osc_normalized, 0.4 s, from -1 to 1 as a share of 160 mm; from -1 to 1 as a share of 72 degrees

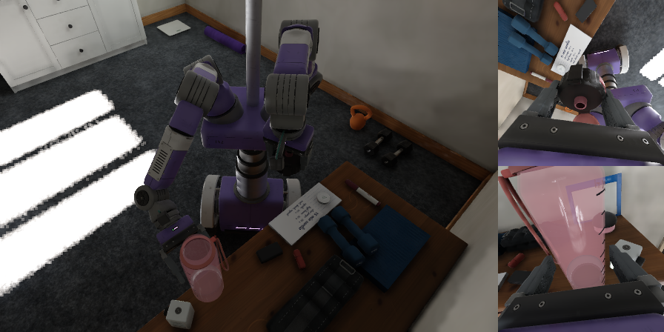R 666 -100 946, 69 65 -31, 69 -73 0, 94. L 478 110 1161, -23 11 -97, -42 -91 0, 72. Camera 960 47 1691, -65 -4 -76, -6 100 0

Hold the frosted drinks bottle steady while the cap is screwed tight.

[0.122, 0.119, -0.003, 0.000, 0.000, 0.000, -1.00, 0.000, 0.001, 0.000, 0.000, 0.000, 0.000, -0.32]
